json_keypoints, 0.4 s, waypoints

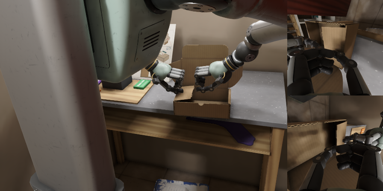R 533 -22 98, -16 71 -69, -29 63 72, 0, tips 0 0 145, 23 11 109, 0 11 108, -23 11 108. L 513 58 82, 29 -62 -73, -16 72 -67, 0, tips 0 -3 144, 23 -11 108, 0 -11 109, -23 -11 108. Base. Camera -403 -446 594, 71 54 -45, 56 -82 -9
{"right": {"points": [552.0, -107.1, 180.2, 535.6, -28.6, 90.3, 529.8, -15.9, 104.7], "thumb": [0.0, -0.3, 145.4], "index": [23.0, 10.8, 108.6], "middle": [0.0, 10.7, 108.5], "ring": [-23.0, 11.3, 108.4]}, "left": {"points": [477.5, 132.0, 169.2, 511.1, 64.9, 75.0, 514.2, 50.5, 88.5], "thumb": [0.0, -2.7, 143.8], "index": [23.0, -10.7, 108.0], "middle": [0.0, -10.9, 108.7], "ring": [-23.0, -11.2, 108.4]}, "base": [0.0, 0.0, 0.000]}

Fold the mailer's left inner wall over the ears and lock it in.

{"right": {"points": [549.1, -98.3, 169.4, 529.6, -11.9, 87.8, 524.3, -0.7, 103.5], "thumb": [0.0, 0.2, 145.2], "middle": [0.0, 10.6, 108.6], "ring": [-23.0, 10.9, 108.7]}, "left": {"points": [475.9, 136.1, 159.9, 508.6, 67.5, 66.4, 512.2, 51.8, 81.8], "thumb": [0.0, 9.5, 148.5], "index": [23.0, -10.5, 108.3], "middle": [0.0, -11.8, 108.6], "ring": [-23.0, -10.7, 108.7]}, "base": [-0.1, -0.2, 0.000]}
